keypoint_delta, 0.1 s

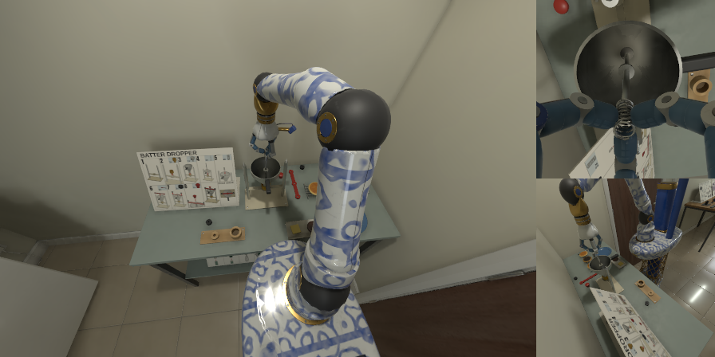R -9 482 515, -2 100 1, -55 0 -83, 11, tips 0 -15 132, 13 6 132, -10 6 131. Base. Camera 805, 0 78 63, 100 0 0

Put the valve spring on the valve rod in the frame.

R500509500494500491506501509t500504498i495496497m505497497
